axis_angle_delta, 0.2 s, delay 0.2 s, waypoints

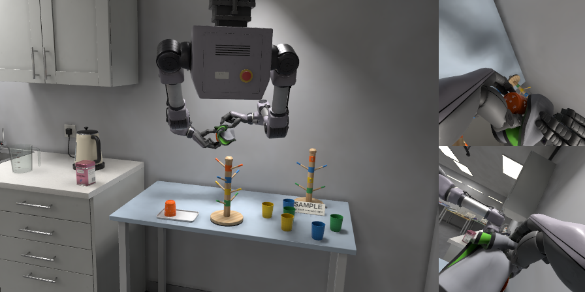R 556 -57 1207, 6 72 -69, 30 64 71, 3, tips 18 39 123, 22 59 126, 5 56 124, -12 43 56, -28 40 51. L 541 -30 1155, -23 -94 26, -14 29 95, 43, tips 15 -19 124, 23 -76 125, 5 -76 125, -12 -43 56, -28 -40 50. Base. Camera -1498 201 1568, 97 -11 -22, -11 -99 3

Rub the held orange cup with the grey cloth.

right position: 2.2 -1.0 -2.9; rotation: 0.21 0.96 -0.18 44.1; gripper: 0.0; thumb: 0.0 1.5 -0.6; index: -0.1 -1.2 -0.4; middle: 0.0 -0.8 -0.4; ring: 0.0 -0.1 0.0; little: 0.0 0.0 0.0
left position: -0.1 0.0 0.1; rotation: -0.25 -0.95 0.16 15.9; gripper: 2.8; thumb: 0.2 -3.0 -0.8; index: -0.1 1.7 -0.4; middle: 0.0 1.7 -0.5; ring: 0.0 0.0 0.0; little: 0.0 0.1 0.0
base: 0.0 0.0 0.0
